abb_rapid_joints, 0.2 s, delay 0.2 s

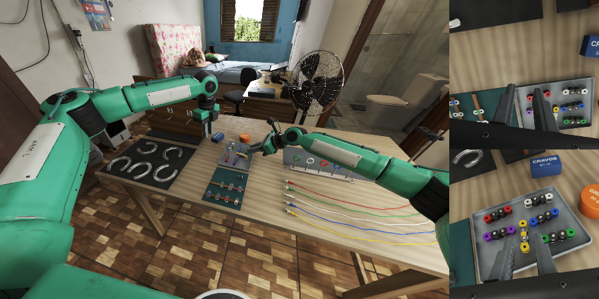R joints 81 31 -88 85 106 -38 149, 711 2 72, 25 75 -61, 95 -31 1, 25. L joints 102 34 -95 82 98 -94 -66, 676 200 159, 1 3 -100, 91 -41 -1, 24. Torso joints 496. Camera 141 17 518, 76 15 -63, 20 -98 0
T_ROB_R: MoveAbsJ [81.3,31.2,-87.7,84.7,106.2,-38.1,149.2], vmax, fine, tool0;
T_ROB_R: g_MoveTo 25.3;
T_ROB_L: MoveAbsJ [102.3,33.5,-95.2,81.9,98.0,-94.0,-66.2], vmax, fine, tool0;
T_ROB_L: g_MoveTo 23.8;
Set_torso [496.0];

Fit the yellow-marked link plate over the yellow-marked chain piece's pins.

T_ROB_R: MoveAbsJ [84.5,34.7,-86.2,86.4,109.6,-41.9,148.4], vmax, fine, tool0;
T_ROB_R: g_MoveTo 59.8;
T_ROB_L: MoveAbsJ [102.3,33.5,-95.2,81.8,97.9,-94.0,-66.3], vmax, fine, tool0;
